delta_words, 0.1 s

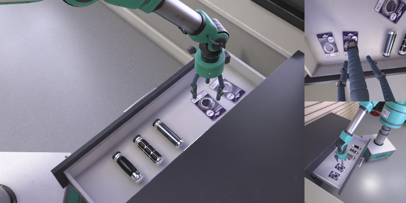R 121 1195 853, -1 100 -1, -13 -1 -99, 84. Camera 1307, -6 82 56, 100 7 0

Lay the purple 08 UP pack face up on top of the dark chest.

R right 8 down 34 away 13 tipright 1
